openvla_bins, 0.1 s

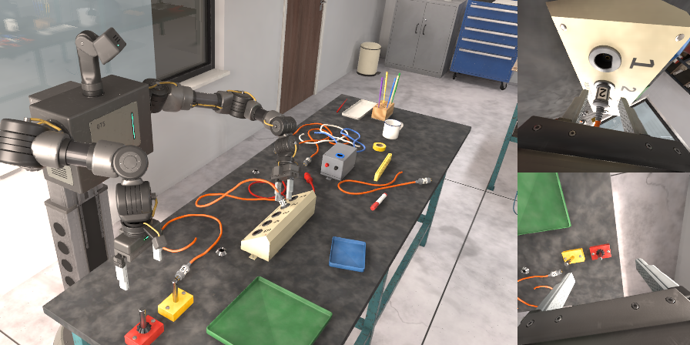R -284 235 1154, -5 86 51, -48 43 -76, 110. L 94 94 1809, -8 96 -27, 62 -16 -77, 54. Base. Camera 1091, 4 -86 -51

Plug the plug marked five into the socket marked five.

128 128 128 128 128 128 255 129 113 122 128 128 128 126 128 128 128
